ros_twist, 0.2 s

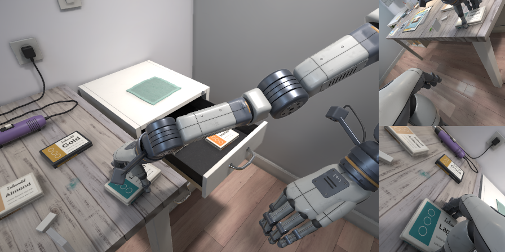R 626 -239 168, 2 -3 -100, 66 -75 4, 83, tips 15 -4 124, 21 94 125, 4 94 125, -13 94 122, -28 103 103. L 324 -19 236, 0 0 -100, -100 0 0, 96, tips 15 12 123, 21 -106 124, 4 -106 125, -13 -107 122, -28 -104 102. Camera 569 146 640, -18 -75 -63, -97 24 0

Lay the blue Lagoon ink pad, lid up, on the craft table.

right_twist: {linear: {x: 0.000, y: 0.001, z: 0.047}, angular: {x: 0.00, y: 0.00, z: 0.00}}
right_gripper: {position: 0.093}
right_thumb: {thumb_x: 0.000, thumb_y: -0.030, thumb_z: -0.006}
right_index: {index_x: 0.000, index_y: 0.035, index_z: -0.003}
right_middle: {middle_x: 0.000, middle_y: 0.039, middle_z: 0.000}
right_ring: {ring_x: 0.000, ring_y: 0.039, ring_z: 0.000}
right_little: {little_x: 0.000, little_y: 0.000, little_z: 0.000}
left_twist: {linear: {x: 0.000, y: 0.000, z: 0.000}, angular: {x: 0.00, y: 0.00, z: 0.00}}
left_gripper: {position: 0.096}
left_thumb: {thumb_x: 0.000, thumb_y: 0.000, thumb_z: 0.000}
left_index: {index_x: 0.000, index_y: 0.000, index_z: 0.000}
left_middle: {middle_x: 0.000, middle_y: 0.000, middle_z: 0.000}
left_ring: {ring_x: 0.000, ring_y: 0.000, ring_z: 0.000}
left_little: {little_x: 0.000, little_y: 0.000, little_z: 0.000}
